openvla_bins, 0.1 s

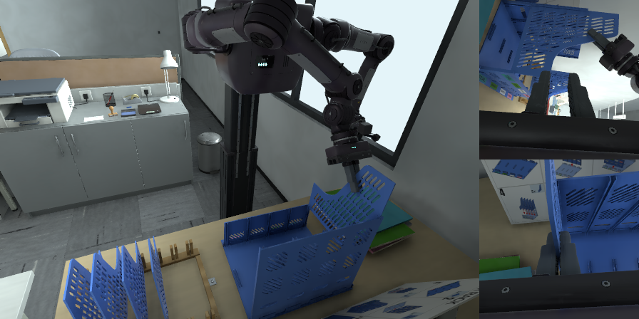R 316 76 672, 19 98 -11, -94 15 -30, 2. L 437 -33 963, -39 59 -71, -2 -77 -63, 20. Base. Camera 728, 4 -85 -53

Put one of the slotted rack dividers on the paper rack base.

128 132 130 128 128 128 1 128 128 128 128 128 128 47 128 128 128
